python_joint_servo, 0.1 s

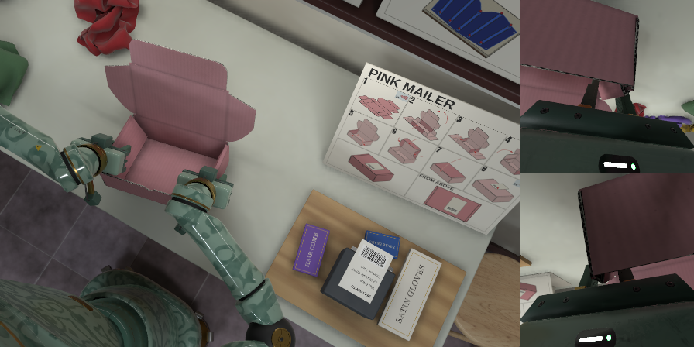R joints 66 32 -67 109 74 -101 85, 541 -104 77, 48 13 -87, -24 97 2, 29. L joints 97 31 -104 119 86 -103 139, 485 123 86, 47 12 -88, -24 97 0, 28. Torso joints 315. Base. Camera 381 -339 1135, 20 14 -97, 52 -86 -1
right.servo_j([1.157, 0.565, -1.167, 1.901, 1.294, -1.766, 1.480])
right.gripper.move(0.029)
left.servo_j([1.699, 0.541, -1.820, 2.076, 1.505, -1.796, 2.431])
left.gripper.move(0.028)
torso.move(0.315)
base.move(0.000, 0.000, 0.000)

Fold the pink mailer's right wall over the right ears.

right.servo_j([1.256, 0.567, -1.143, 1.933, 1.445, -1.877, 1.544])
right.gripper.move(0.028)
left.servo_j([1.811, 0.550, -1.779, 2.103, 1.660, -1.844, 2.428])
